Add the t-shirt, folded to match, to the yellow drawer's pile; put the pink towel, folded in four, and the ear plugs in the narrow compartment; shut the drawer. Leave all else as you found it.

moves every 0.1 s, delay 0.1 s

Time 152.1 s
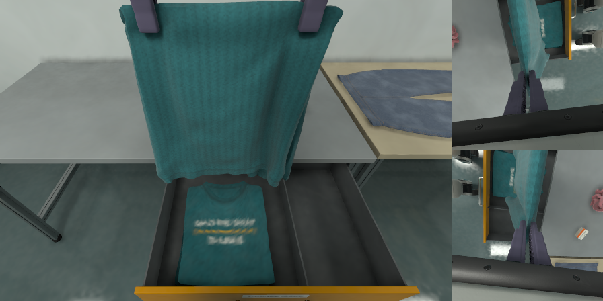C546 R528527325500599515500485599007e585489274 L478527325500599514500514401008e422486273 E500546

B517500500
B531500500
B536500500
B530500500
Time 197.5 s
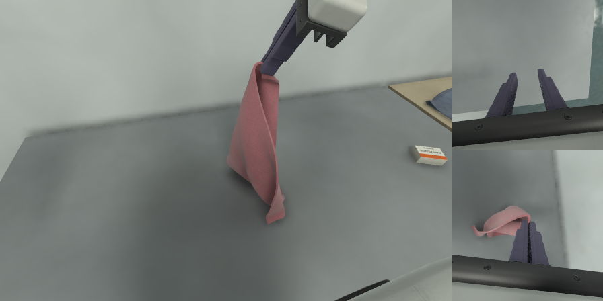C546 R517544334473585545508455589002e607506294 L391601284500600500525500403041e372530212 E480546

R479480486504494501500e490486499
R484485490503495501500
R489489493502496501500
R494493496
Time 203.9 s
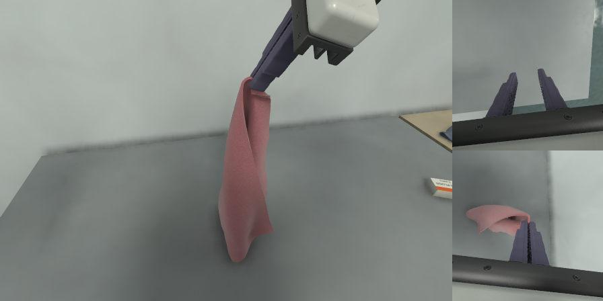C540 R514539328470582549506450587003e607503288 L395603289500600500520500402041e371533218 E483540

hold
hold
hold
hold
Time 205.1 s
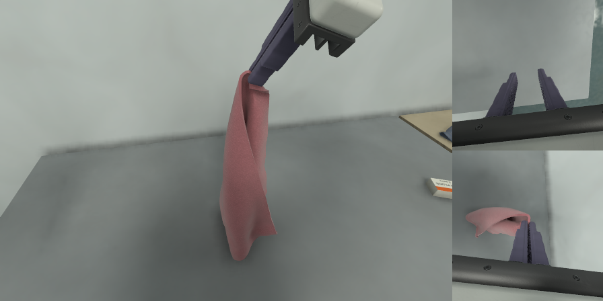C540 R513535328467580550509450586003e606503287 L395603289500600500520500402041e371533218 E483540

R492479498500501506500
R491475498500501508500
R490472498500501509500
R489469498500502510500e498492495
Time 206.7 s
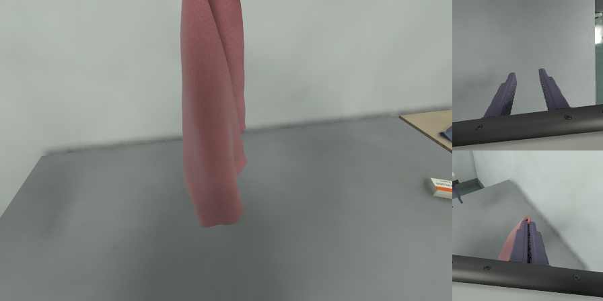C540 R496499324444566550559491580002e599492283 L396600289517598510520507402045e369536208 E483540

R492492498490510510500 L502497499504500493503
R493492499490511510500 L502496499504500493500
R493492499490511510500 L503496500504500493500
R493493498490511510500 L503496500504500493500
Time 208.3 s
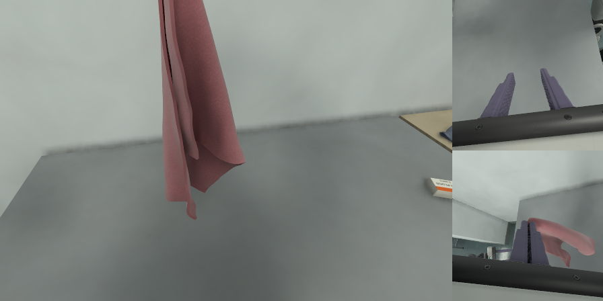C540 R487492322439565545575565509002e593485280 L405594287554577533526522406051e370542189 E483540

R497500500489511509500 L507496498504500492500
R497500500489511509500 L508495498505500492500
R498500499489510508500 L508496498505500493500
R498499499489510508500 L507496498504500494500
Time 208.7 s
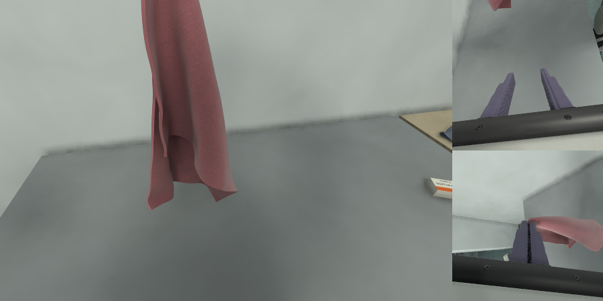C540 R486492322438565544566574485002e593484279 L409592286563568538529525408051e371542185 E483540

R497500500490509507500 L506496498503500494500
R498500500491508506500 L505496498503500495500
R498500499493507506500 L505497498503500495500
R499500499494506505500 L504498499502500496500
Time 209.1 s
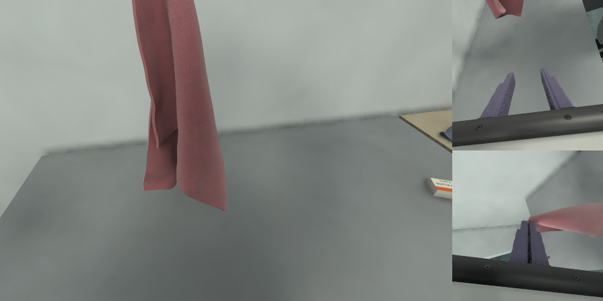C540 R485492322437564543556576467002e592484279 L411590285568561542531527409051e371543182 E483540

R499500500495504503500 L503498499502500497500
R499499501497503502500
R499500500498502502500 L501499500500500499500
L501499500500500499500
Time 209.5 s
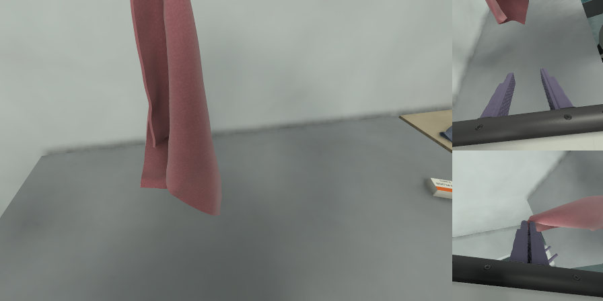C540 R485492322436564543551577460002e592484278 L412590285569558543532528410051e372543182 E483540

hold
hold
hold
E506495
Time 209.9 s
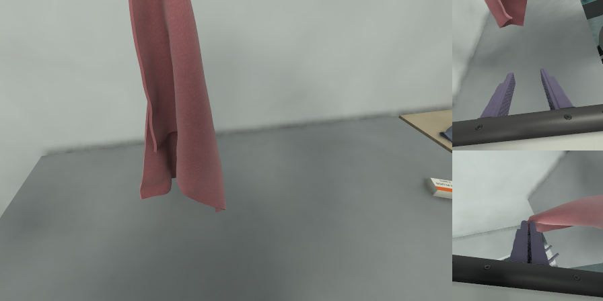C540 R485492322436564542551577460002e592484278 L412589285570558543532528410051e372543182 E483540

E525480
E547462
E558454
E547462
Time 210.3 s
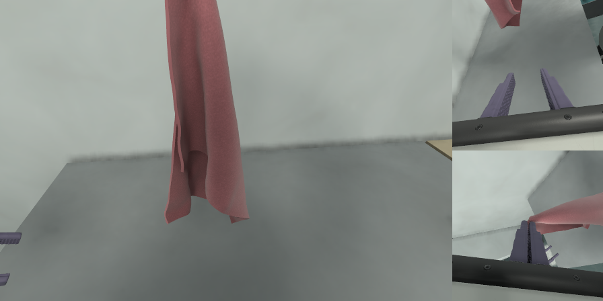C533 R500495323443564552544577453002e600487263 L423593298576558531518528406051e367546202 E492533

hold
hold
hold
hold
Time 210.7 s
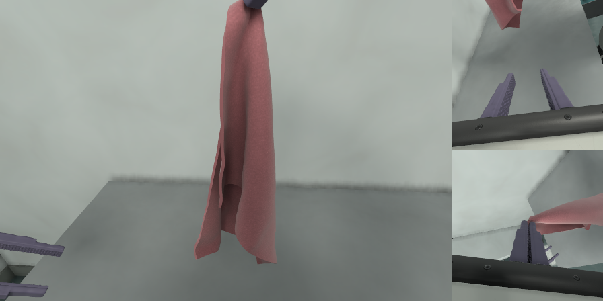C529 R509497323448564557539577449002e603489254 L430595305578558524509528404051e365548215 E497529

hold
hold
hold
hold
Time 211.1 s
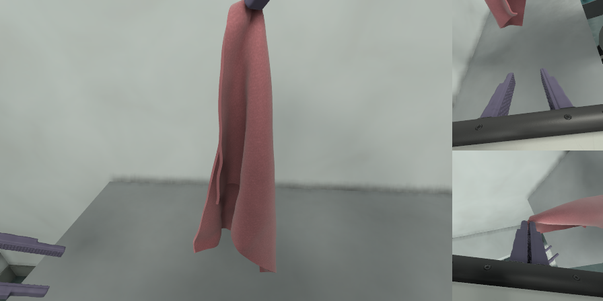C529 R509497323449564557539577449002e603489254 L430595305578558524509528404051e365548215 E497529

hold
hold
hold
hold
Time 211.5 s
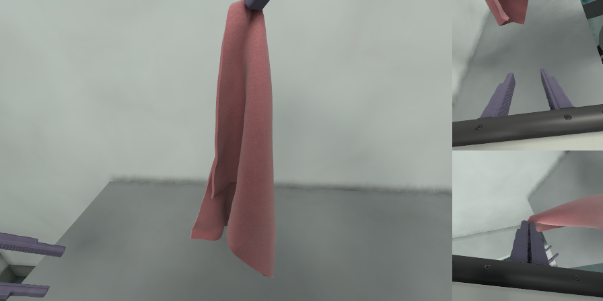C529 R509497323449564557539577449002e603489254 L430595305578558524509528404051e365548215 E497529

hold
hold
hold
hold
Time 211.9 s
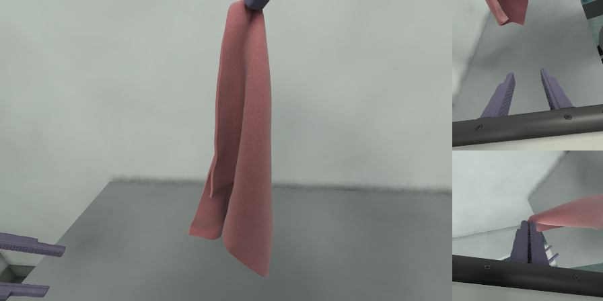C529 R509497323449564557539577449002e603489254 L430595305578558524509528404051e365548215 E497529

hold
hold
hold
hold
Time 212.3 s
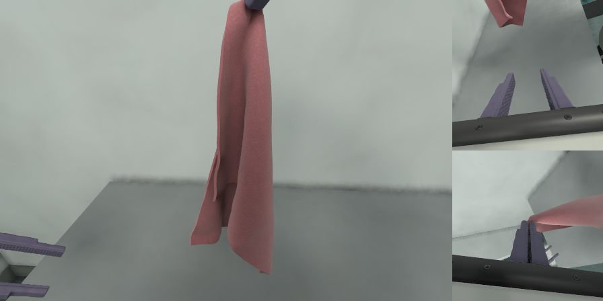C529 R509497323449564557539577449002e603489254 L430595305578558524509528404051e365548215 E497529

hold
hold
hold
hold
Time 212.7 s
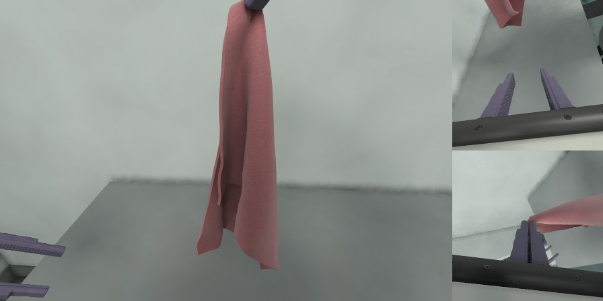C529 R509497323449564557539577449002e603489254 L430595305578558524509528404051e365548215 E497529

hold
hold
hold
hold
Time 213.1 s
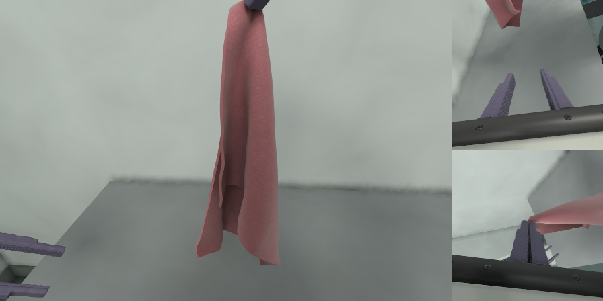C529 R509497323449564557539577449002e603489254 L430595305578558524509528404051e365548215 E497529

hold
hold
hold
hold
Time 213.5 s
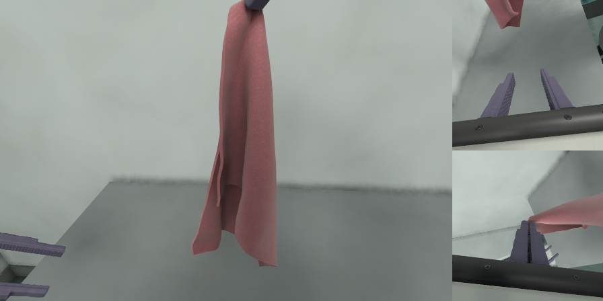C529 R509497323449564557539577449002e603489254 L430595305578558524509528404051e365548215 E497529

hold
hold
hold
hold
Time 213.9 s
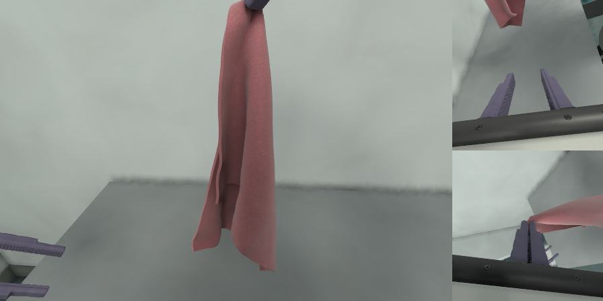C529 R509497323449564557539577449002e603489254 L430595305578558524509528404051e365548215 E497529

hold
hold
hold
R500500501 B499500500
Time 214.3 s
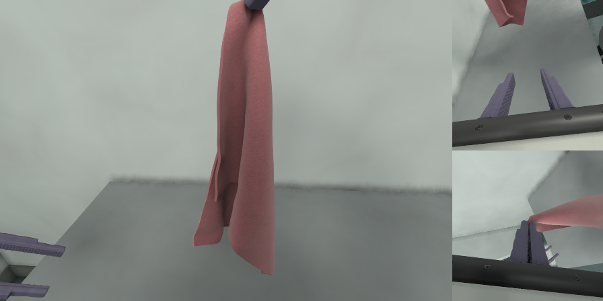C529 R509497323449564557539577449002e603489254 L430595305578558524509528404051e365548215 E497529

R500500503 B497500499
R499499505 L501500500 B495500498
R499499506 B493500498
R499500508 L501500500500501500500 B491500498
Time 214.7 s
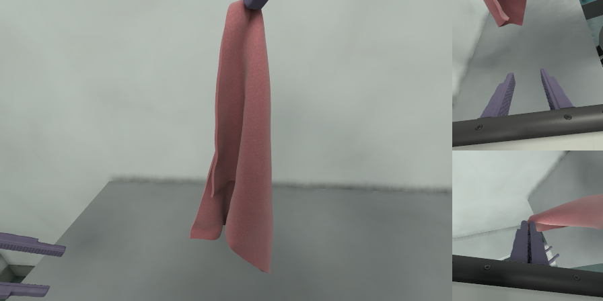C529 R509497325449564557539576449002e602489255 L430595305578558524509528404051e365548215 E497529

R498500511 B489500497
R497500512 B488500497
R497499512 L500500501 B487500497
R497500514 L501500501 B486500496
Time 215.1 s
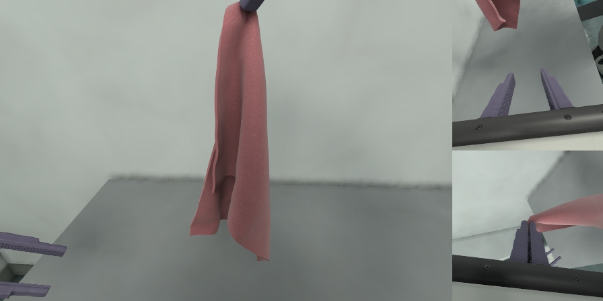C529 R508497330449564557539576449002e600489258 L430595305578558523508528404051e365548216 E497529

R497500515500499500500 B485500496
R496500515 B484500496
R496499515 B484500496
R496499515501500501500 L500500500 B485500495
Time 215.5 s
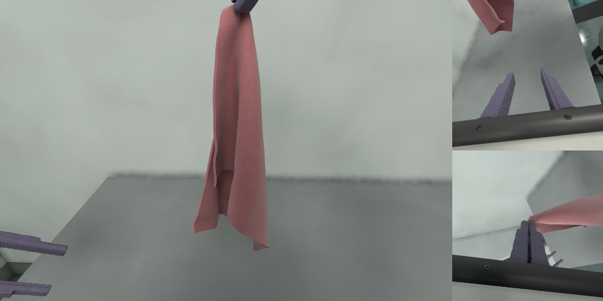C529 R506497337448565556540576449002e596489262 L431595305578558523508528404051e365548216 E497529

R495500515 B485500495
R496500515500499501500 B485500496
R495500513500499500500 B486500497
R495499511 L499500499 B488500497
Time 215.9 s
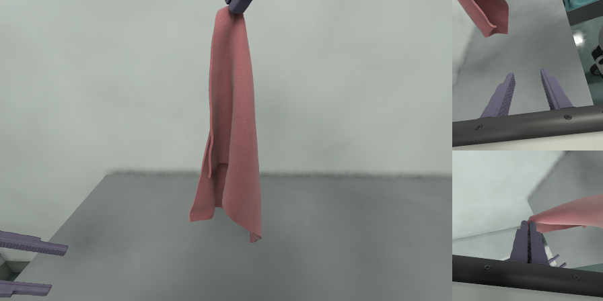C529 R504497343447564555541577450002e592490266 L431595305578558523508528404051e365548216 E497529

R496499511500500500500 B489500497
R497500510 B491500497
R497500507500499501500 B492500498
R497500505 L499500500 B494500498
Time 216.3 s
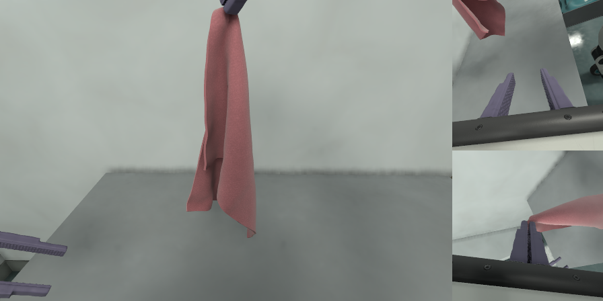C529 R503497347446564555541577450002e589491268 L430595305578558523508528404051e365548216 E497529

R497500504 B496500499
R498500502500500500500 L499500499
R498500501 L499500499500499500500
hold
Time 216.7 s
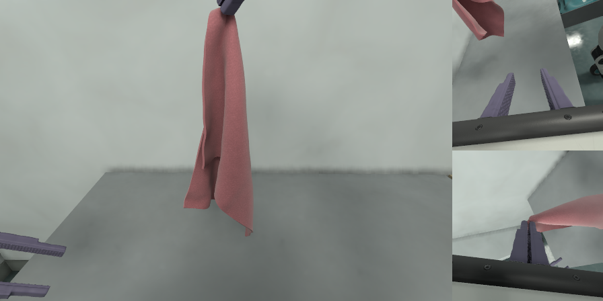C529 R502497348446564555541577451002e588491269 L430595305578558524509528404051e365548215 E497529

hold
hold
L501500500
L502499501500499500500
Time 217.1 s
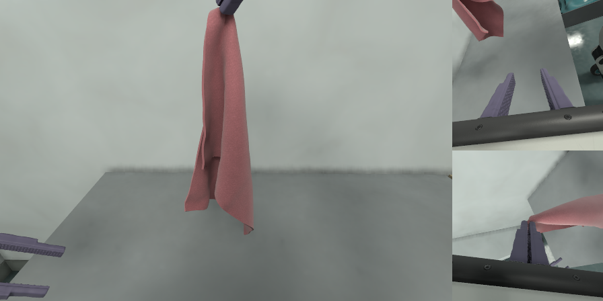C529 R501497348446564555541577451002e588491269 L430595305578558524509528404051e365548215 E497529

L505498504499498499500
L509497507499496497500
L516495510498493496500
L521494513497491495503
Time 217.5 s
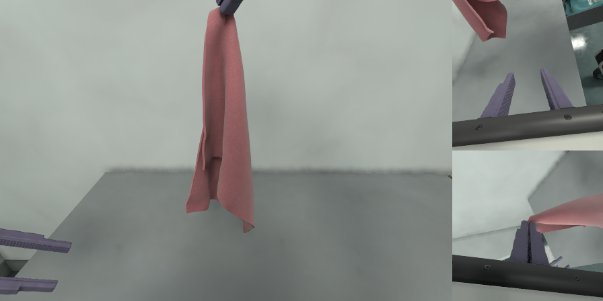C529 R501497348446564555541577451002e588491269 L434593307579555528516525405051e365548216 E497529

L524492516497490495500
L526491518497489494505
L528491519497488493500
L528491519497487493500
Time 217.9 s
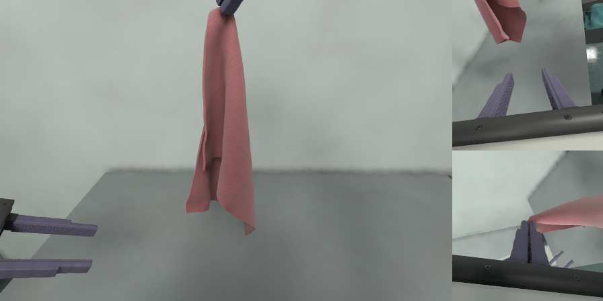C529 R501497348446564555541577451002e588491269 L446590315578550538534518408056e365548220 E497529

L528491519497487494500
L528491519497488494503
L527491519496488493500
L526492518496488493500
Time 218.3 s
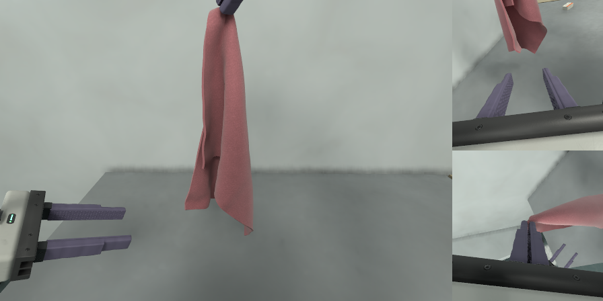C529 R501497348446564555541577451002e588491269 L458586324574545550552509415059e366548228 E497529

L524492517497488494500e506491523
L521493514497490495500e506488522
R500500500 L516494511498493496500e505491518
L511496508499495496500e503493511
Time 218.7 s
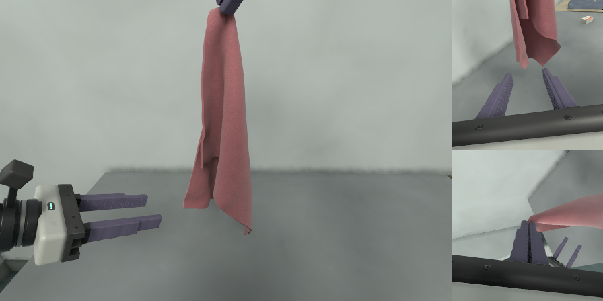C529 R501497348446564555541577451002e588491269 L467583330569542558564502423059e368544238 E497529

L506498504499496498500
L502499502
hold
L500500500500500499500
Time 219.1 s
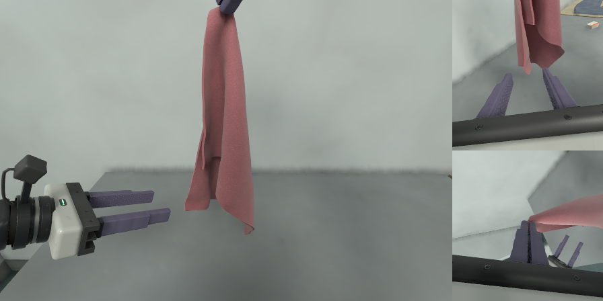C529 R501497348446564555541577451002e588491269 L469582332568541561566500425059e369542240 E497529

hold
hold
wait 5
L501501501
L503502503500501500500
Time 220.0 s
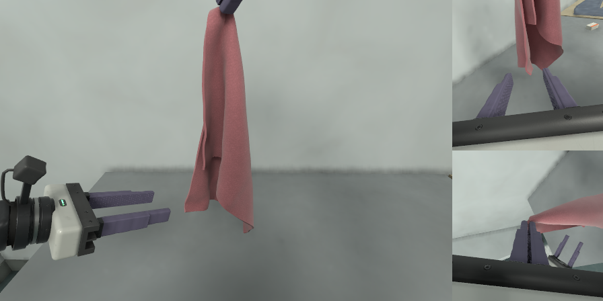C529 R501497348446564555541577451002e588491269 L469582332568541561566500425059e369542240 E497529

L505503505501502500497
L508505507501503499500
L510506508501504499500
L512507510501504499500
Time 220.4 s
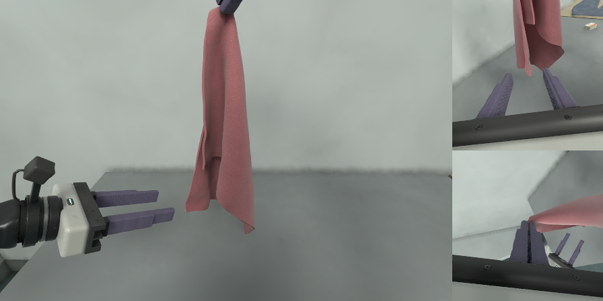C529 R501497348446564555541577451002e588491269 L472584334571539558563500423059e371542245 E497529

L513508511501505499494
L513508512500504499500
L514508511500503499500
L515507511501502500500
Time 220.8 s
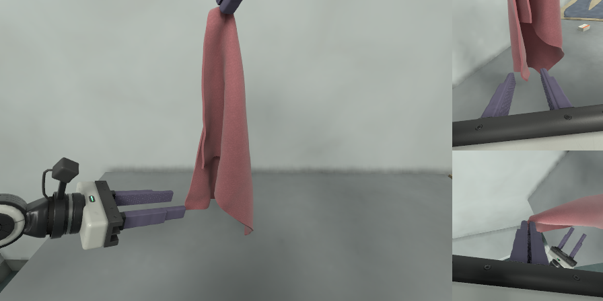C529 R501497348446564555541577451002e588491269 L478587339575538554558499419050e374546253 E497529

L514507511501501500496
L513507510
L511507508
L509504506500500500500
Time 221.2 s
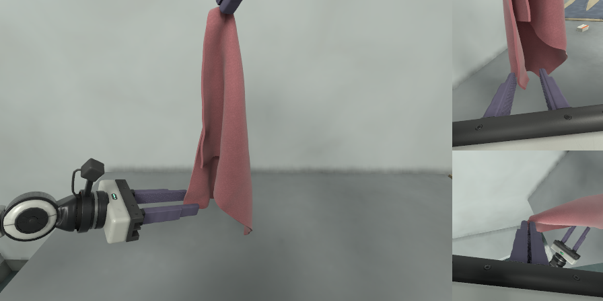C529 R501497348446564555541577451002e588491269 L484591343576537553557500418046e379547260 E497529

L506503505
L503502503
L501501501
hold
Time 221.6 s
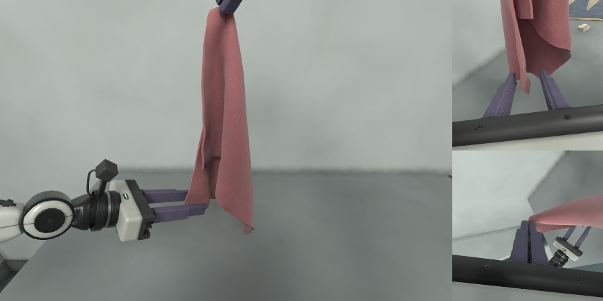C529 R501497348446564555541577451002e588491269 L486592345576538553557500418046e380547262 E497529

hold
hold
hold
hold
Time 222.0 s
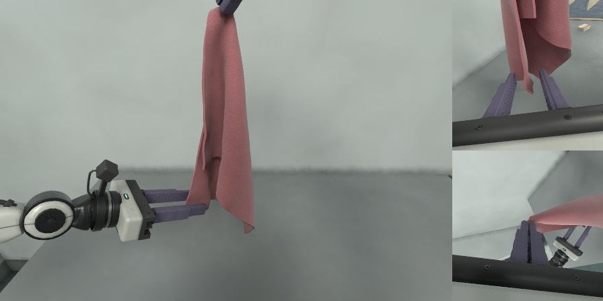C529 R501497348446564555541577451002e588491269 L486592345576538553557500418046e380546262 E497529

L500500500500500500460
L500500500500500500460
L500500500500500500460
L500500500500500500467
hold
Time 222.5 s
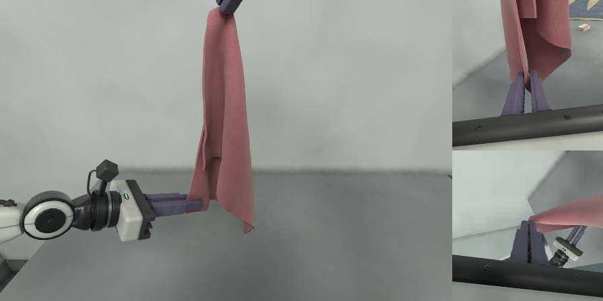C529 R501497348446564555541577451002e588491269 L486592345576538553557500418004e380546262 E497529

hold
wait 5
R500500500500500500500
R501501500501499499500 L499499500500501501500
R501501499501498499500 L498499500
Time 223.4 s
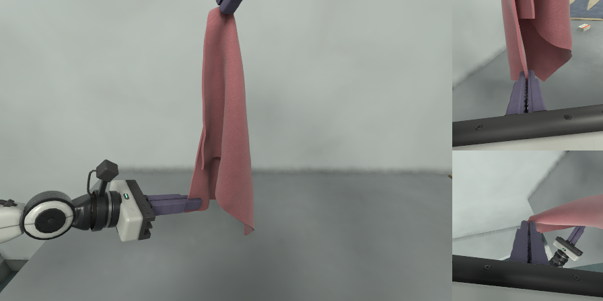C529 R501497348446564555542577451002e588491269 L486592345576538553557500418003e380547262 E497529

R502502499501497498500 L497499499499501501500
R503504499502496497500 L496498499499502502500
R504505498504495496500 L493497499498502503500
R505506498505493495500 L492497498498503503500
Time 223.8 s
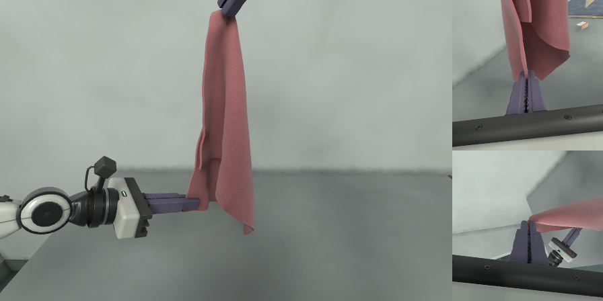C529 R503498347446565554547576456002e590492269 L485591345576540550555501416003e379549260 E497529

R506507497505491494500 L491496497498504504500
R507508497506490493500 L489496496497505505500
R507509497507489493500 L488494496497505505500
R508510497508489492500 L487494496497505505500
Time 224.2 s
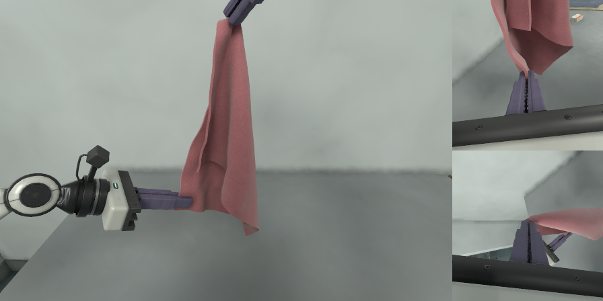C529 R505501346445565552559575470002e594495270 L480589343576547544550501413003e378549258 E497529

R508510497508488492500 L487494496497506506500e498493499
R508511496507488492500 L487494496497506506500e500491499
R509512496507487491500 L487494496497505506500
R509512496508487492500 L487494496497505506500
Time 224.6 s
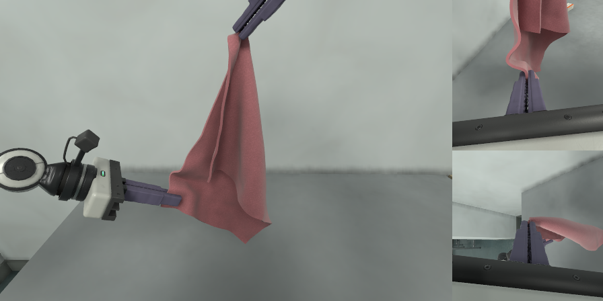C529 R509506345443566550572569490002e599499270 L474587342575555536543500410003e377546258 E497529

R509512496507487492500 L487492496497505507500
R510513496507487493500 L489492496497506507500
R511514495507486493500 L489492496498505507500
R511516495506486493500 L489491496498505508500
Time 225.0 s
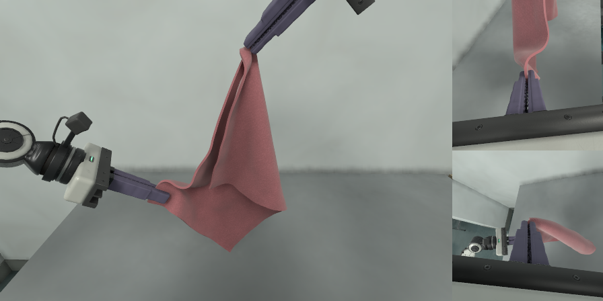C529 R513512343441567546579560513002e605504271 L469583340572564528536500407003e378542259 E497529

R511516495506486494500 L489490495497505508500
R512517495506485494500 L489490496497504508500
R512517494505485494500 L489490496498504509500
R512517494505485494500 L489490496498505509500
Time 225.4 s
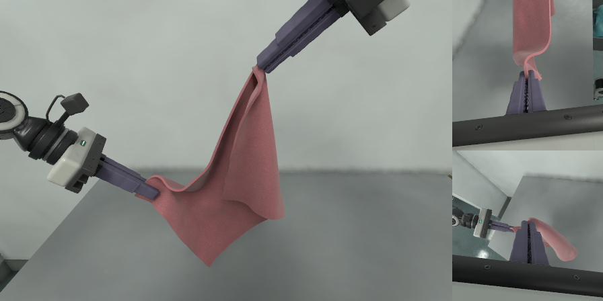C529 R518519341439569539579550536002e610510271 L464579338565573521530501405003e380538261 E497529

R512518494506485494500 L490490496497505508500
R512518495506485494500e510510498 L490490495497505508500
R513517495505485494500 L490489495498504509500
R513518494505485494500 L490489496498504509500
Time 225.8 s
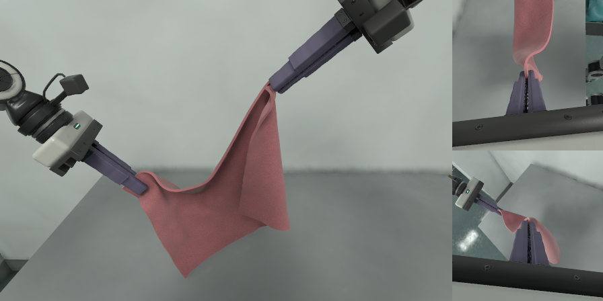C529 R524527338437571531572539557002e614515271 L459575336556582514523501403003e383533264 E497529

R512518494505485495500 L491490496498504508500
R512518494505485495500 L492490496498505508500
R511517494505485495500 L493490496499505508500
R511517494506485495500 L494490496499504508500
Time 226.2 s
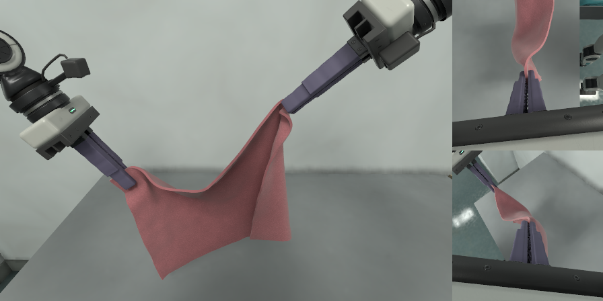C529 R529535336437574522560529575002e617520271 L455570334546588508516500401003e387528266 E497529

R511517494505485495500 L494491496499504508500e510486505
R511517494505485494500 L495490496499504508500e510485504
R511517494505484495500 L495490496499504508500
R510517494505484495500 L495490496499504508500
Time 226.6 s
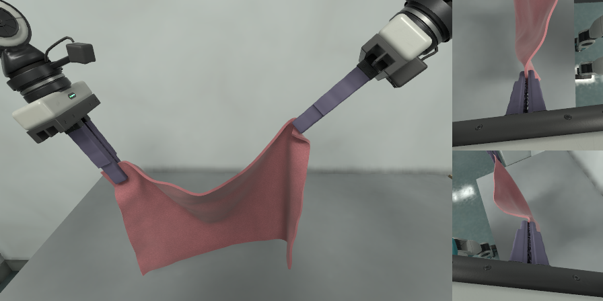C529 R534543333439578514543518588002e618524272 L453566332536593505511501401003e391522268 E497529

R510517494505485495500 L496491496499504508500
R510516494505485495500 L497491496499504508500
R510516495504486495500 L497491497500504507500
R509515496504487496500 L497492497500504506500
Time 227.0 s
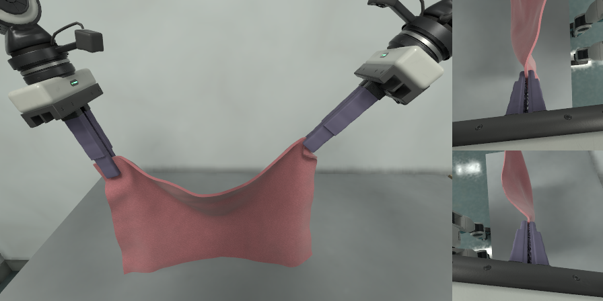C529 R538550331442581506522509597002e619527272 L451561331525597502505500400003e395518270 E497529

R508513496504488496500 L497493497499503505500
R507511496504490497500 L497494497499503505500
R506509497503492497500 L498495498500502504500
R504506497502494498500 L499496499500502503500
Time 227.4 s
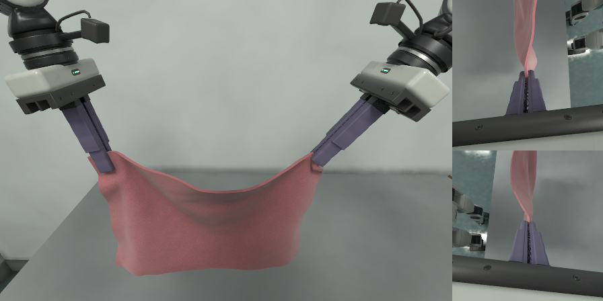C529 R542556329445584502506502600002e619529272 L450559329517599500501500400003e398516271 E497529

R502504498501496499500 L499498499500501502500
R502503499501497499500 L499499499500501502500
L499499500
R501500500 L500499500
